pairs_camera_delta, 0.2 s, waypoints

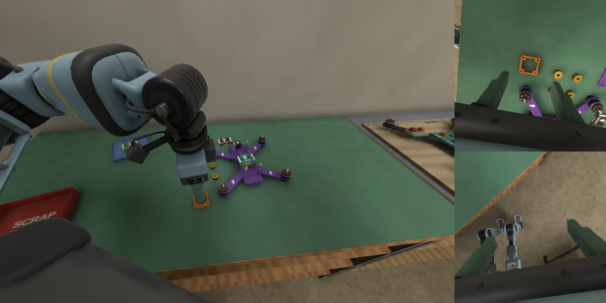R 394 113 135, 0 72 69, 95 22 -24, 110. L -68 73 357, 1 73 69, -23 -67 71, 65. Base. Head 19 44. Camera 381, 0 -72 -69

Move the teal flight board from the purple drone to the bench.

R: position x=+0 y=+0 z=+0 | L: position x=+30 y=-31 z=+10 rotation rx=+0.0 ry=+15.0 rz=+14.9 | base forward=+0 left=+0 turn_left=+0.0
